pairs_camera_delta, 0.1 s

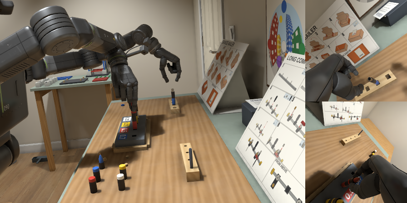R -65 16 1003, 10 97 24, 32 20 -93, 4, tips 16 34 124, 16 59 125, 7 45 63, -10 42 56, -22 42 51. L 81 -95 1305, 10 96 24, -99 10 2, 13, tips 15 -27 124, 15 -67 125, 7 -43 74, -10 -40 66, -21 -39 59. Base. Camera 371, -10 -97 -24

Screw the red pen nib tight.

R: position x=+0 y=+0 z=+1 rotation rx=+0.0 ry=-0.2 rz=+0.1 grip=-4 thumb thumb_x=+3 thumb_y=+11 thumb_z=-3 index index_x=+1 index_y=-9 index_z=-3 middle middle_x=+0 middle_y=+0 middle_z=+0 ring ring_x=+0 ring_y=+1 ring_z=+0 little little_x=+1 little_y=-1 little_z=+0 | L: position x=+0 y=+0 z=+1 grip=-1 thumb thumb_x=+0 thumb_y=+0 thumb_z=+0 index index_x=+0 index_y=+1 index_z=+0 middle middle_x=+0 middle_y=+0 middle_z=+0 ring ring_x=+0 ring_y=+0 ring_z=-1 little little_x=+0 little_y=+0 little_z=+0 | base forward=+0 left=+0 turn_left=+0.0
